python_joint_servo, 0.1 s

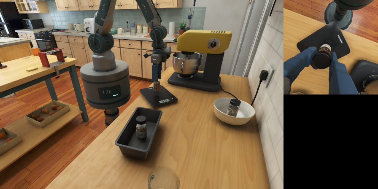R joints -47 19 131 -1 29 1, 297 288 119, 1 0 -100, -73 68 0, 42. Torso joints 287. Camera 1089 -59 491, -83 25 -50, 31 95 -3
arm.servo_j([-0.826, 0.330, 2.295, -0.009, 0.508, 0.010])
arm.gripper.move(0.042)
torso.move(0.287)

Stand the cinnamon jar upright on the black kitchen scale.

arm.servo_j([-0.825, 0.353, 2.298, -0.012, 0.481, 0.011])
arm.gripper.move(0.032)
